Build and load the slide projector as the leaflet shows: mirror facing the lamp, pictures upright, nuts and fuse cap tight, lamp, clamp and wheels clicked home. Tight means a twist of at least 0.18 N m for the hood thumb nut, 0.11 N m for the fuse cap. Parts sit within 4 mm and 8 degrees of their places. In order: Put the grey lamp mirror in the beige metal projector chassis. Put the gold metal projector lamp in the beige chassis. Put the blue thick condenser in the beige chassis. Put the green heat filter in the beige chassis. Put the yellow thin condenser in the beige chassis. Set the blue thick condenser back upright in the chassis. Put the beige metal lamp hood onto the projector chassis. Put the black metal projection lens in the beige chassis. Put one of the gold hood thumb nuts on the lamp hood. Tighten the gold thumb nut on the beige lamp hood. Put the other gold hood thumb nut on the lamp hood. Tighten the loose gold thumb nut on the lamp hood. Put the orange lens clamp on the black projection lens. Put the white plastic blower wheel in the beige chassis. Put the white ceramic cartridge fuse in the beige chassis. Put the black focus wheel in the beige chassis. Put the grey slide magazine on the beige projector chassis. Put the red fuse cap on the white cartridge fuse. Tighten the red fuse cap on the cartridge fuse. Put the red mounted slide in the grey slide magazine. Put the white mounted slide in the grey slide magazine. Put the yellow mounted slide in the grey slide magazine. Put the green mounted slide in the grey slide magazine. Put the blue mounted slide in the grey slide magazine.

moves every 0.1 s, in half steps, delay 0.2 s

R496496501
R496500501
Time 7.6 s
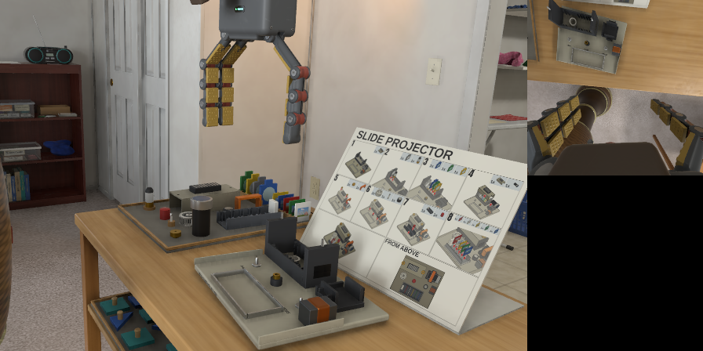C514 R496526411500600500565500424132e419385413

R496510501e506516501
R496524499e504530501
R496536499e504542501
R498544500e509546502
R498548500e511548502
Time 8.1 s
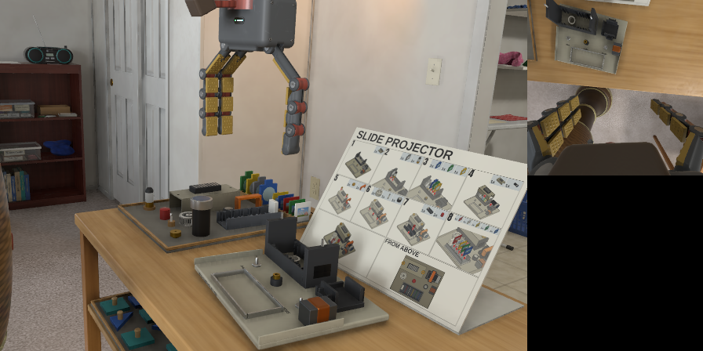C514 R496532411500600500565500424132e420391412

R496542501e506546501
R496538501e504544501
R496534501e502542501
R496538499e506544501
R498536499e504542501
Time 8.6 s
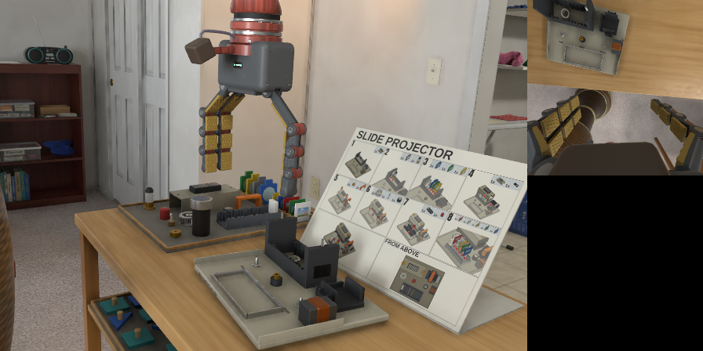C514 R496543412500600500565500424132e420400413

R498536500e504542501
R498536500e504542501
R496536501e504542501
R496536501e504542501
R498534500e502542501
